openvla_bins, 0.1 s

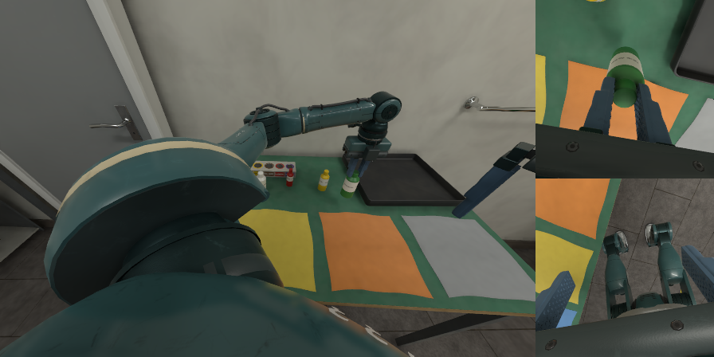R 273 70 180, 0 75 66, 50 57 -65, 110. L 283 -19 578, -1 76 66, 100 0 1, 22. Base. Head 60 41. Camera 520, 0 -75 -66

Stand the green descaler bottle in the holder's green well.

128 128 128 128 128 128 255 126 120 123 128 128 128 0 128 128 128 128 128
